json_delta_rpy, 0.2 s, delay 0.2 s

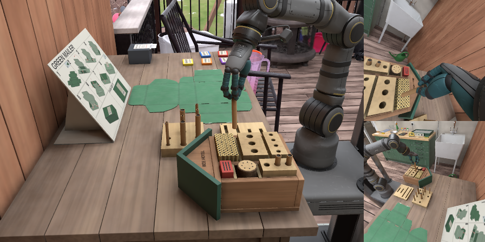R 361 197 1077, 1 -1 -100, 64 77 0, 5, tips 13 32 104, 18 47 105, 3 51 105. Base. Camera 483 894 1400, 1 -87 -49, -100 1 -3

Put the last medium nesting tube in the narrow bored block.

{"arm": {"position": {"x": -19.4, "y": 33.4, "z": -9.5}, "rotation": {"roll": -0.2, "pitch": 0.4, "yaw": 3.3}, "grip": 0.01}}
